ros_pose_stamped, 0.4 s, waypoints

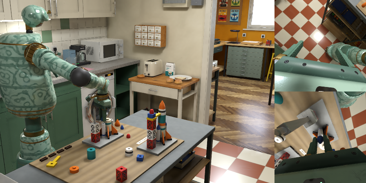R 360 -299 141, -1 0 -100, -24 97 0, 21. L 265 443 271, 43 -25 -87, -51 -86 0, 110. Base. Camera -153 -1830 759, 42 87 -27, 90 -43 0
right_pose: {position: {x: 0.3598, y: -0.2991, z: 0.1411}, orientation: {x: 0.119, y: -0.993, z: 0.001, w: 0.003}}
right_gripper: {position: 0.0207}
left_pose: {position: {x: 0.2645, y: 0.4428, z: 0.2706}, orientation: {x: 0.932, y: -0.253, z: 0.249, w: 0.066}}
left_gripper: {position: 0.1100}
base: {forward: 0.0000, left: 0.0000, turn_left: 0.000}

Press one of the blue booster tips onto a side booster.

right_pose: {position: {x: 0.3613, y: -0.2987, z: 0.1338}, orientation: {x: 0.119, y: -0.993, z: -0.002, w: 0.002}}
right_gripper: {position: 0.0003}
left_pose: {position: {x: 0.2643, y: 0.4428, z: 0.2707}, orientation: {x: 0.932, y: -0.253, z: 0.249, w: 0.066}}
base: {forward: 0.0000, left: -0.0002, turn_left: 0.000}
